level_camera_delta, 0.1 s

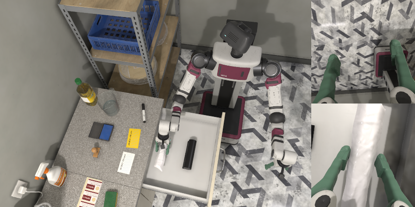R -147 1648 503, -14 88 -45, -95 0 30, 52. L 534 1669 382, -4 100 -2, -100 -4 5, 100. Camera 1742, -10 89 45, 99 11 0

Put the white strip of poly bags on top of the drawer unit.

R499454497500494500491 L500500500500500500500
